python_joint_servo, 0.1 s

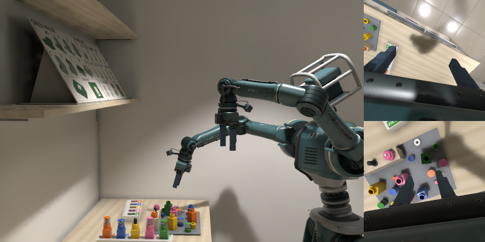R joints 106 54 -123 77 -89 61 45, 579 -423 1028, 27 -12 -96, -37 -93 1, 46. L joints 131 23 -112 76 127 -97 47, 488 130 1289, 0 0 -100, 0 100 0, 110. Torso joints 488. Base. Camera 925 1581 1485, -18 -98 -7, -98 18 0
right.servo_j([1.858, 0.938, -2.150, 1.339, -1.546, 1.064, 0.780])
right.gripper.move(0.046)
left.servo_j([2.294, 0.409, -1.955, 1.318, 2.216, -1.686, 0.817])
left.gripper.move(0.110)
torso.move(0.488)
base.move(0.000, 0.000, 0.000)

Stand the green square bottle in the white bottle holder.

right.servo_j([1.780, 0.862, -2.146, 1.170, -1.534, 1.036, 0.872])
